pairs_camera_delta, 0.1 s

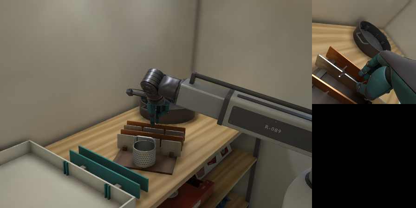R -8 70 1227, -3 93 36, 21 -35 91, 15, tips 15 33 122, 24 62 123, 6 63 123, -9 31 78, -19 32 70. Base. Camera 614, 4 -93 -37

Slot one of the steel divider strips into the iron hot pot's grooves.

position x=-1 y=+26 z=+11 rotation rx=+0.0 ry=-0.1 rz=+0.1 grip=-3 thumb thumb_x=+0 thumb_y=+3 thumb_z=-1 index index_x=+0 index_y=+1 index_z=+0 middle middle_x=+0 middle_y=-2 middle_z=+0 ring ring_x=+0 ring_y=+0 ring_z=+0 little little_x=+0 little_y=+0 little_z=+0 | base forward=+0 left=+0 turn_left=+0.0
